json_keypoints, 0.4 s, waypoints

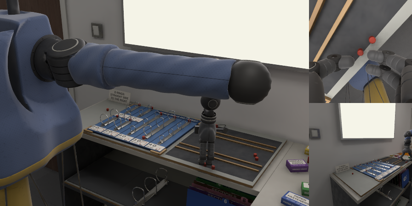R 480 -525 820, -4 6 -100, -83 -55 0, 22, tips 0 -23 158, 15 22 161, -15 21 160. Base. Camera -735 -1113 1599, 77 52 -36, 56 -83 -1
{"arm": {"points": [484.5, -532.2, 939.9, 497.4, -513.6, 820.2, 462.4, -537.0, 820.2], "thumb": [0.0, -23.1, 158.4], "index": [15.2, 21.6, 160.5], "middle": [-15.2, 21.4, 160.0]}, "base": [0.0, 0.0, 0.000]}

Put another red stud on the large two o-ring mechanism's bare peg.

{"arm": {"points": [484.1, -531.7, 923.6, 491.2, -517.1, 803.9, 467.8, -532.7, 803.9], "thumb": [0.0, -17.9, 158.5], "index": [15.2, 12.9, 159.9], "middle": [-15.2, 13.0, 160.0]}}
